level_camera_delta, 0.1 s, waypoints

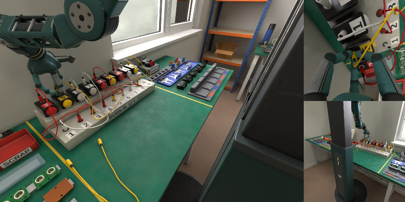R -383 301 482, 0 100 0, 0 0 -100, 7, tips 0 -13 152, 11 6 152, -9 5 151. Base. Camera 442, 1 58 82, 100 -2 0

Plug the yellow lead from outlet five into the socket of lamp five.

R500500500500500500504t500498500i502502500m498502500 B499500500
